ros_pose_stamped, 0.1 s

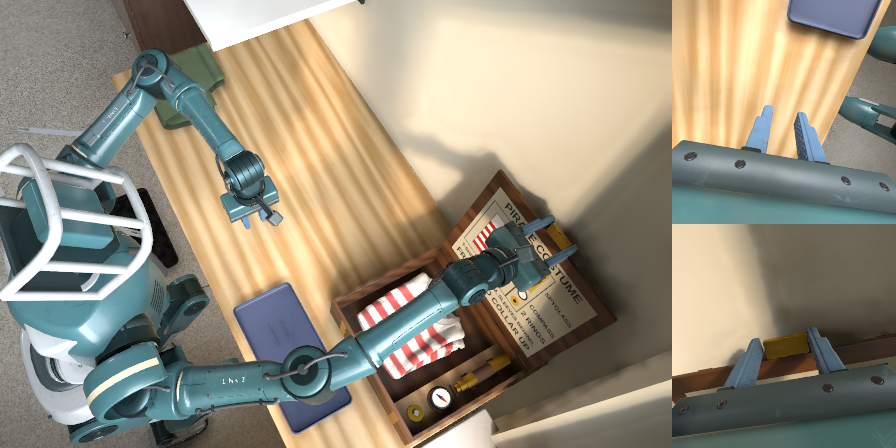R 813 -366 399, 100 -2 -7, -2 -100 1, 55. L 381 28 163, 1 0 -100, -100 1 -1, 28. Base. Camera 221 -516 1284, 25 36 -90, 87 -48 5
right_pose: {position: {x: 0.8132, y: -0.3665, z: 0.3990}, orientation: {x: 0.732, y: -0.002, z: 0.681, w: 0.010}}
right_gripper: {position: 0.0551}
left_pose: {position: {x: 0.3808, y: 0.0278, z: 0.1632}, orientation: {x: -0.705, y: 0.709, z: -0.005, w: 0.002}}
left_gripper: {position: 0.0278}
base: {forward: 0.0000, left: 0.0000, turn_left: 0.000}

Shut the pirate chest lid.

right_pose: {position: {x: 0.8131, y: -0.3665, z: 0.3990}, orientation: {x: 0.732, y: -0.003, z: 0.681, w: 0.009}}
right_gripper: {position: 0.0521}
